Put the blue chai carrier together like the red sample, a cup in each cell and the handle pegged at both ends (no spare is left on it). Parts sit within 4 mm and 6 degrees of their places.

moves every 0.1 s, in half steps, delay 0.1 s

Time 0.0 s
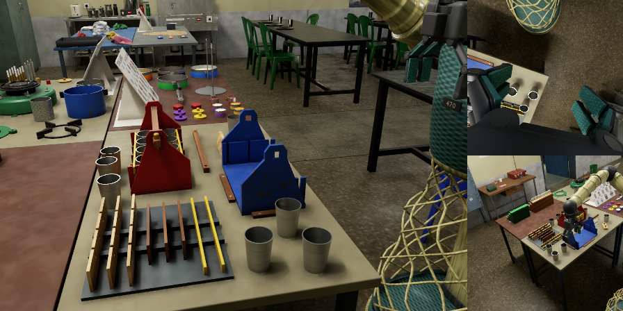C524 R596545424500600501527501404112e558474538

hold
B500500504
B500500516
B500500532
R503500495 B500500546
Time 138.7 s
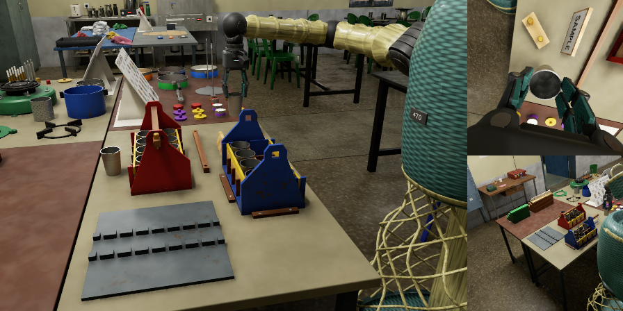C524 R503586598499600501402500480054e603548664

R516388447
R520402431
R525414416
R530436402500498498500e454442478
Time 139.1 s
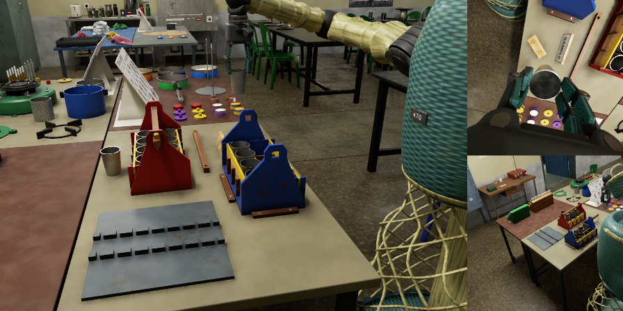C524 R507564586499600501402500480054e596538662

R533456391
R536476384
R537488382
R537498382
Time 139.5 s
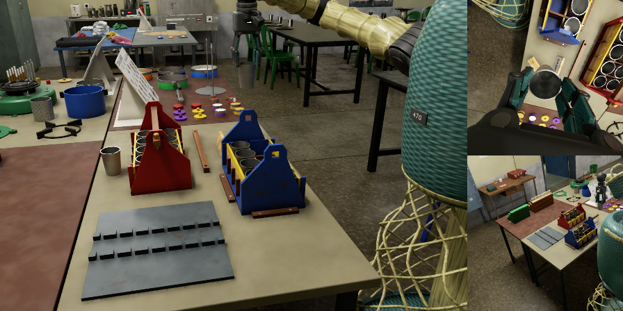C524 R514555562500600502402500480054e586525656

R537504382
R536518384
R534538393e441454451
R526570420e447484461
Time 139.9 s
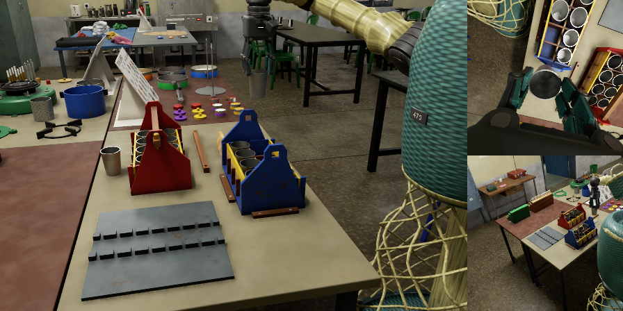C524 R522558537500600502402500479054e574510647

R517600451
R507616478
R502620493
R501612498
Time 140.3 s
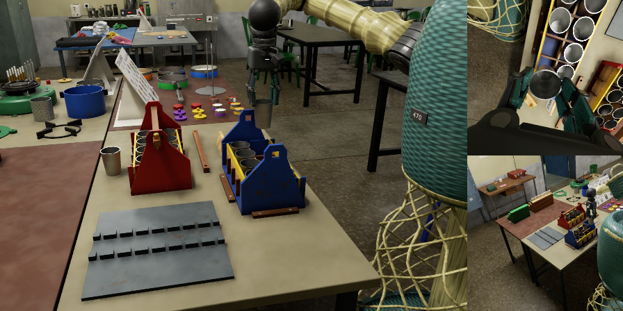C524 R524580528501600502402501479054e564509640

R502598500
R502574500e487528499
R502550500e492522500
R502524500e496512499
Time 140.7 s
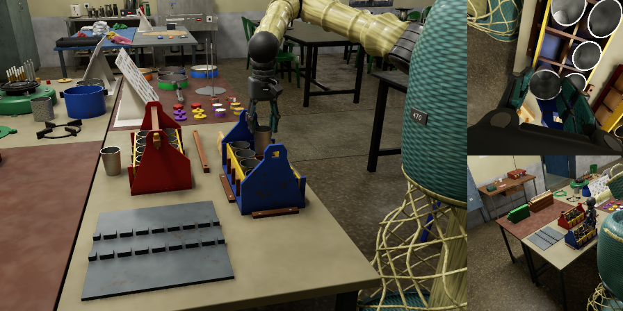C524 R524599528500600501402501479054e560516640

hold
hold
hold
R500518500
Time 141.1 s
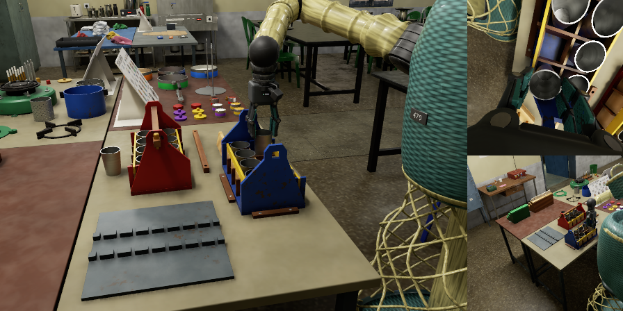C524 R525601528500600501402500479054e560517640

R500532500
R500532500
R500524498
R501514498
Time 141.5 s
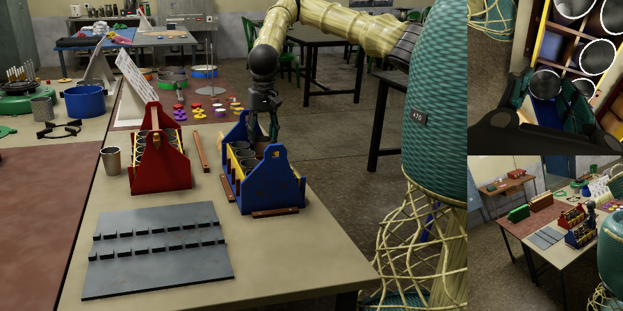C524 R524607528501600501402501479054e558519639

R502508500
hold
hold
hold
R500498498502500500510
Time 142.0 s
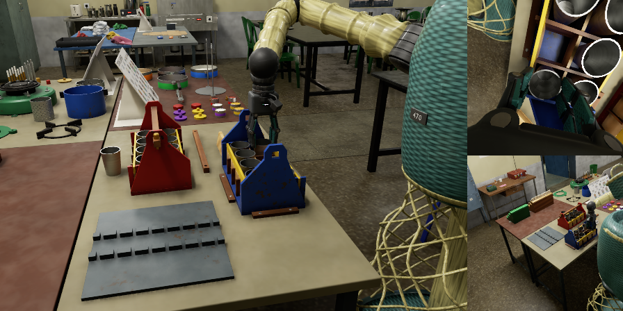C524 R525609528500600501402500479054e558519639

R500498498502500500506
hold
hold
R500488500
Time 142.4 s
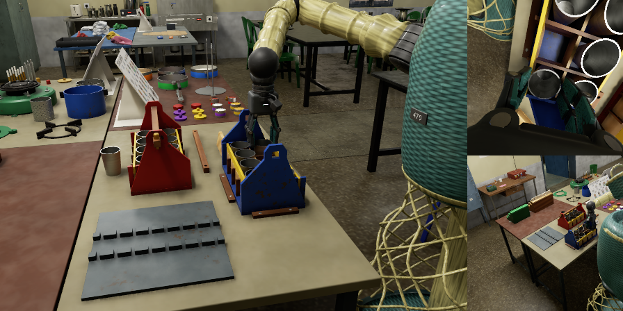C524 R524608528500600502402501479060e557519638

R502468500
R501438498
R500406498
R491386498e520470507
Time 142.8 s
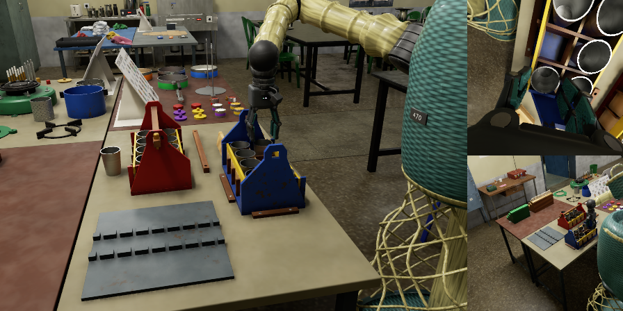C524 R525601528500600502402501479060e559517639

R477382497500498500500
R445400495
R410428493
R385458491
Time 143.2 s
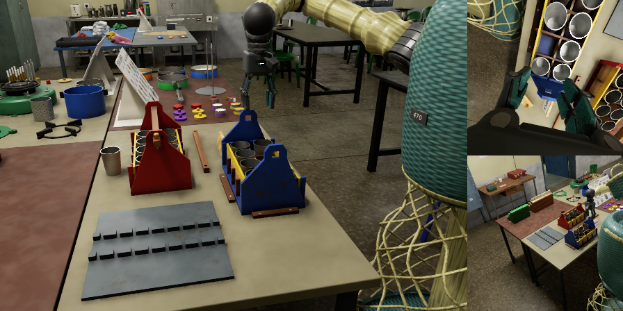C524 R519577528500600501402500479060e562509639

R374480491
R372492490e449486451
R372498490e446492445
R371500492e448494445
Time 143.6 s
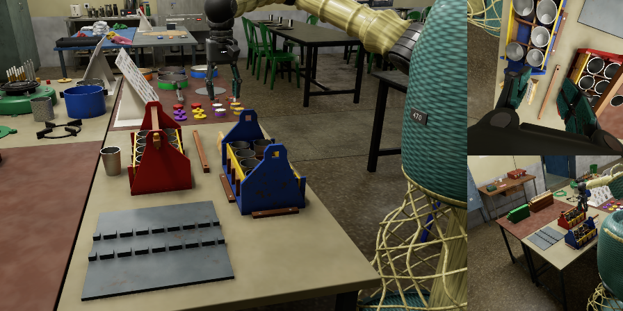C524 R492571526501600501402501479060e552504629

R371500492
R372502490
R372506490
R372510492
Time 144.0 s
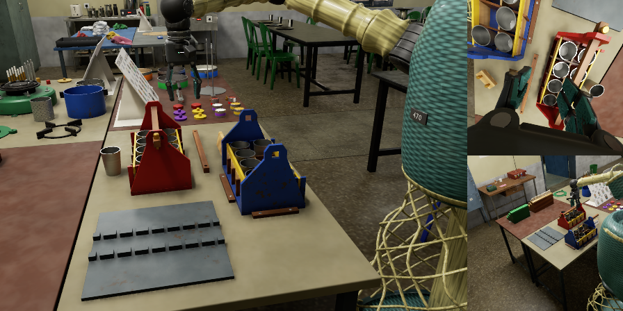C524 R464571524502600501402502479060e540502615

R372516492
R374526491
R376538491
R385554491
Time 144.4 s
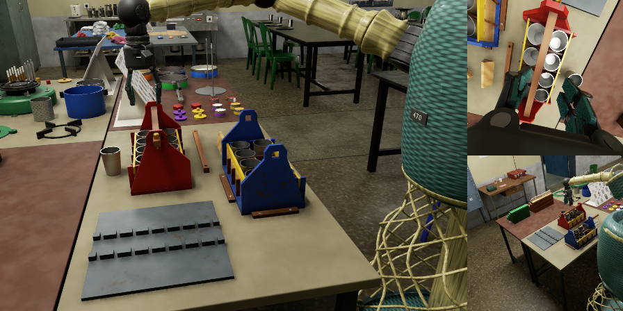C524 R436574523502600501402502478060e527505598

R395572492
R417586495
R442596498
R467588500
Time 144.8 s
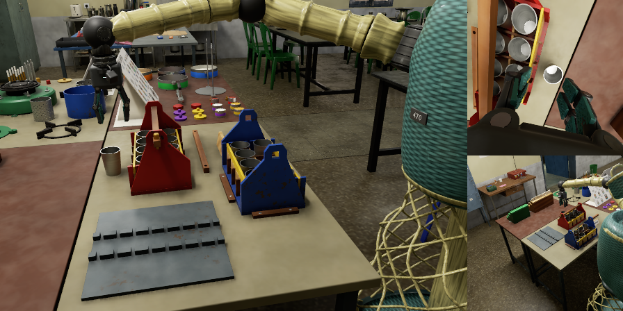C524 R413589521502600501402502479060e516516580

R485566499
R496538499501500504500
R500514498
hold
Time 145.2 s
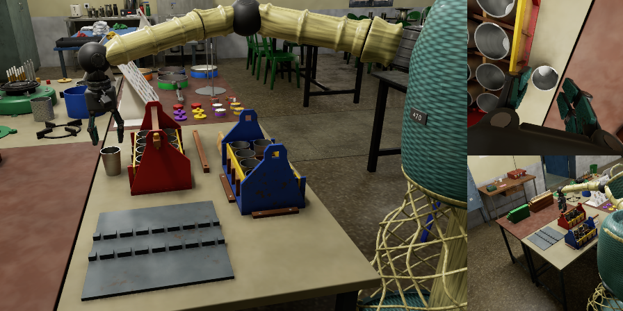C524 R408604521501600501402501479060e513524576

hold
hold
R502508500500502500512
R502518500
